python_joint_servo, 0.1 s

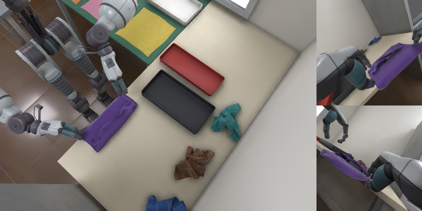R joints -36 21 3 115 -39 22 54, 344 -229 16, 67 31 -67, 61 28 74, 14, tips 21 40 153, 30 74 155, 6 74 155. L joints 24 53 -76 138 -23 -65 73, 358 57 86, 29 -11 -95, -90 32 -31, 45, tips 21 -25 153, 30 -91 154, 6 -91 155. Torso joints 569. Base. Camera 784 -165 1047, -21 27 -94, 78 63 0
right.servo_j([-0.632, 0.364, 0.057, 2.012, -0.682, 0.387, 0.937])
right.gripper.move(0.014)
right.move_thumb(0.021, 0.040, 0.153)
right.move_index(0.030, 0.074, 0.155)
right.move_middle(0.006, 0.074, 0.155)
left.servo_j([0.415, 0.919, -1.327, 2.409, -0.410, -1.137, 1.275])
left.gripper.move(0.045)
left.move_thumb(0.021, -0.025, 0.153)
left.move_index(0.030, -0.091, 0.154)
left.move_middle(0.006, -0.091, 0.155)
torso.move(0.569)
base.move(0.000, 0.000, 0.000)

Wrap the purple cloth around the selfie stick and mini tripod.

right.servo_j([-0.635, 0.364, 0.059, 2.015, -0.681, 0.388, 0.937])
right.gripper.move(0.008)
right.move_thumb(0.021, 0.044, 0.153)
right.move_index(0.030, 0.071, 0.155)
right.move_middle(0.006, 0.071, 0.155)
left.move_index(0.030, -0.090, 0.154)
